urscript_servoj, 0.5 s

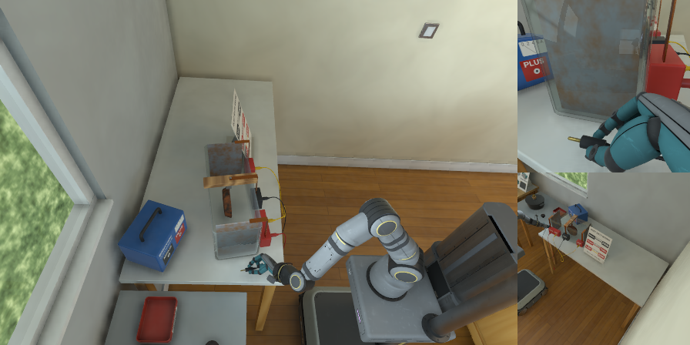R joints 19 32 31 120 68 -52 18, 559 -31 862, 72 10 -68, 12 -99 -2, 2, tips 13 29 104, 15 49 106, 5 38 53. Torso joints 491. Base. Camera 602 404 1906, -5 -65 -76, -100 1 7
servoj([0.3339, 0.5539, 0.5379, 2.0936, 1.1955, -0.9035, 0.3098])
rq_move(248)
set_thumb([0.013, 0.029, 0.104])
set_index([0.015, 0.049, 0.106])
set_middle([0.005, 0.038, 0.053])
set_torso([0.491])
set_base([0.000, 0.000, 0.0000])

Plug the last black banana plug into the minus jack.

servoj([0.2016, 0.7049, 0.5465, 1.8238, 1.4199, -1.0972, 0.1865])
rq_move(255)
set_thumb([0.015, 0.040, 0.100])
set_index([0.015, 0.037, 0.101])
